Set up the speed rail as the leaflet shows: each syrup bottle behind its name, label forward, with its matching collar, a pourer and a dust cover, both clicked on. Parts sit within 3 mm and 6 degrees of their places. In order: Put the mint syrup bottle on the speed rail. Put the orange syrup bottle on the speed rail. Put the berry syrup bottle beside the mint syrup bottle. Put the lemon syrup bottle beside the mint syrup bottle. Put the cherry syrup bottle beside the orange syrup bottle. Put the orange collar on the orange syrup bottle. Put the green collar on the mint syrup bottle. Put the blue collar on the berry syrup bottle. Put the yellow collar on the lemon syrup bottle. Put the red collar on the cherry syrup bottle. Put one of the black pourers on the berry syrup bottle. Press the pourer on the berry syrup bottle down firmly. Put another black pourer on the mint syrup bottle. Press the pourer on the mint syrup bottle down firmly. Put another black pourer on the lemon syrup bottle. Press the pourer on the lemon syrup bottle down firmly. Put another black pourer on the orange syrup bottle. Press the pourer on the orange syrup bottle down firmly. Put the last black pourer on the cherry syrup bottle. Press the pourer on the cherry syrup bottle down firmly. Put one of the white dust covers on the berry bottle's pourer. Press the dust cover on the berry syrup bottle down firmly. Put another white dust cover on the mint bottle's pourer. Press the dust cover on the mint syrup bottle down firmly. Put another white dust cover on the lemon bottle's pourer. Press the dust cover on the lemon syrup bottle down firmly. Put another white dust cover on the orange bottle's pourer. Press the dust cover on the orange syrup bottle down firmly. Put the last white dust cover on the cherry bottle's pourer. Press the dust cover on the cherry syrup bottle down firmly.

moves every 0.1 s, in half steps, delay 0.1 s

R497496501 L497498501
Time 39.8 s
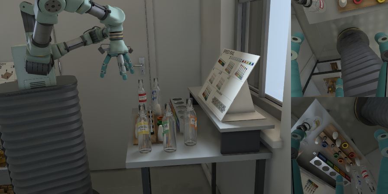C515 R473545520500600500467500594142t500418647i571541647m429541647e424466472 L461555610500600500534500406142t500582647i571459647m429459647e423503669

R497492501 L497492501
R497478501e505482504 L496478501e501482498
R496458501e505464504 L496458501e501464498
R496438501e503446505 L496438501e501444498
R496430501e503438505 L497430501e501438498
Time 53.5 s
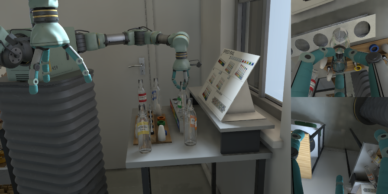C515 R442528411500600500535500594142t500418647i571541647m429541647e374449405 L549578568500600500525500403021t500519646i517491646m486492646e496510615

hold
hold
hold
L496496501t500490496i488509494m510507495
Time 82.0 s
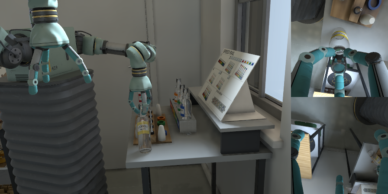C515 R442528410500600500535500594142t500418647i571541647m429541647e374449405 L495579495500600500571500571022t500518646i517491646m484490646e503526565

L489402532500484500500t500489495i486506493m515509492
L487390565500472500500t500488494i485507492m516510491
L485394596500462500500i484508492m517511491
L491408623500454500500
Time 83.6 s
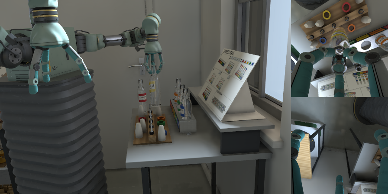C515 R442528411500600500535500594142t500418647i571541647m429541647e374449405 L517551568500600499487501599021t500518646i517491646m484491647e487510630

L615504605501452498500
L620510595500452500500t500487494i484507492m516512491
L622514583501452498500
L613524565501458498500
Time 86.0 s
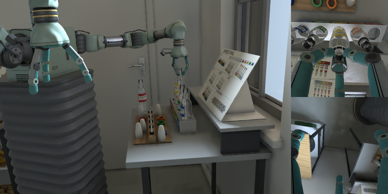C515 R442528411500600500535500594142t500418647i571541647m429541647e374449405 L550561589500600500444500583021t500518646i517490646m484491647e490513625

L503520499500486500500
L498532499
L497542501
L496558501
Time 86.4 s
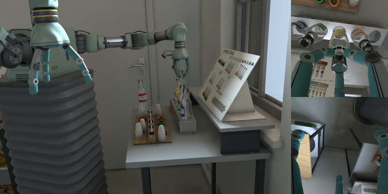C515 R442528411500600500535500594142t500418647i571541647m429541647e374449405 L550565589500600500440500580021t500518646i517490646m484491647e490516625

L496572501
L496572499
L496562499
L498538499
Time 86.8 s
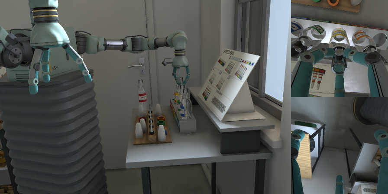C515 R442528411500600500535500594142t500418647i571541647m429541647e374449405 L550577589500600500440500580021t500518646i517490646m484491647e490522625

hold
hold
L496496499
hold
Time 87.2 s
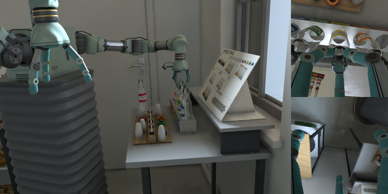C515 R442528411500600500535500594142t500418647i571541647m429541647e374449405 L550579589500600500439500580021t500518646i517490646m484491647e489523625

hold
Lt500494497i492504496m509506495
L497496501t500499500i499500500m501500500
Lt500501500i501499500m499499500
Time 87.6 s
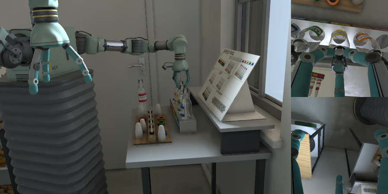C515 R442528411500600500535500594142t500418647i571541647m429541647e374449405 L550580589500600500440500580023t500519647i517490646m483490647e489523625

Lt500503500i502499500m498499500
Lt500504499i503498499m497499499
Lt500507500i506497500m494497500
L498498499i505497500m495497500
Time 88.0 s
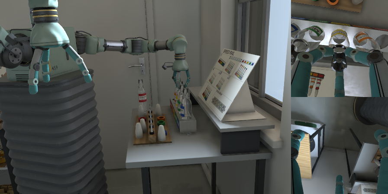C515 R442528411500600500535500594142t500418647i571541647m429541647e374449405 L550579589500600500440500580031t500524646i521488646m480489647e489523625

hold
Li501500500
hold
L496488501
L496472501
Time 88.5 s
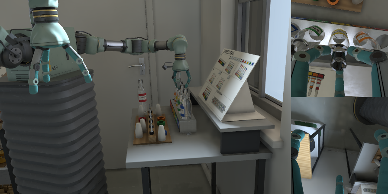C515 R442528411500600500535500594142t500418647i571541647m429541647e374449405 L551579589500600500440500580038t500527647i524487646m476487647e489523625

L493444502
L487412506
L470392520t500502500i501499500m498499499
L443386538
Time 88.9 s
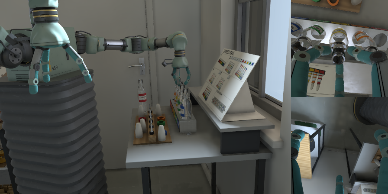C515 R442528411500600500535500594142t500418647i571541647m429541647e374449405 L550571589500600500440500580039t500527647i524487646m476487647e489518627

L413404560t500502500
L386432576i501499500m499499500
L369464589
L361490595
